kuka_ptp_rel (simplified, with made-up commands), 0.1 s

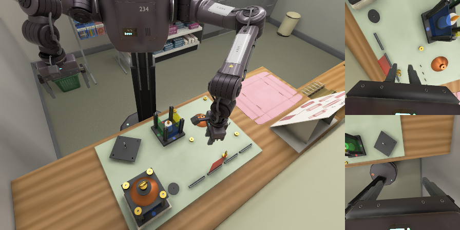R joints 149 51 -134 123 -77 30 127, 403 -249 343, 0 0 -100, 41 -91 0, 110. L joints 102 40 -117 80 -73 13 39, 557 276 182, 0 -1 -100, -100 0 0, 30. Torso joints 819. Base. Camera 923 44 818, -61 11 -78, 11 99 6

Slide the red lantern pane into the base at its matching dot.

L: PTP_REL {A1 -1.80, A2 -3.18, A3 0.13, A4 -8.81, A5 -0.52, A6 1.99, A7 2.26}
